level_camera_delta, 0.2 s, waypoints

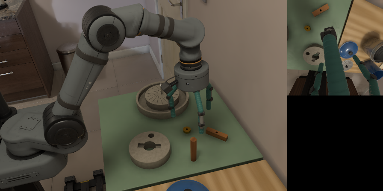R 99 612 661, 4 100 -6, 93 -6 -36, 126. Camera 1593, -7 60 80, 99 11 0

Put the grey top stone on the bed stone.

R482507507503491489462
